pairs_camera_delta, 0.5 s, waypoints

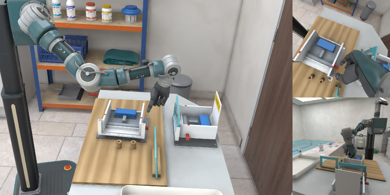R 13 50 1356, -39 92 2, 5 0 100, 16, tips 15 25 124, 15 69 126, 6 43 74, -10 40 66, -22 39 59. Base. Camera 874, 5 -86 -51

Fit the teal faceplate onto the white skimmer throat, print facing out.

position x=+1 y=-9 z=-5 rotation rx=+0.1 ry=+0.0 rz=+0.2 grip=+4 thumb thumb_x=+0 thumb_y=-4 thumb_z=+1 index index_x=+0 index_y=+6 index_z=+1 middle middle_x=-1 middle_y=+0 middle_z=+7 ring ring_x=+0 ring_y=+0 ring_z=+0 little little_x=+1 little_y=+0 little_z=-1 | base forward=+0 left=+0 turn_left=+0.0
